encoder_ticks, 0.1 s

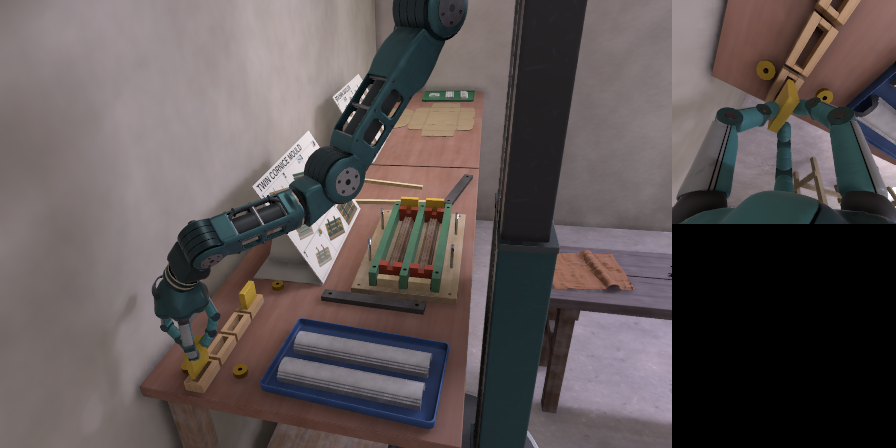R joints -48 36 52 -33 -63 -122, 477 362 89, 0 0 -100, -100 1 0, 20, tips 0 -15 152, 17 10 152, -17 10 152. Torso joints 829. Base. Camera -6 945 701, 26 -84 -47, -96 -26 -8
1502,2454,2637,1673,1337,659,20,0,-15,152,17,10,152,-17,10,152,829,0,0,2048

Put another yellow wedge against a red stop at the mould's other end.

1502,2444,2725,1692,1270,611,6,0,-1,145,9,6,148,-10,5,149,829,0,0,2048
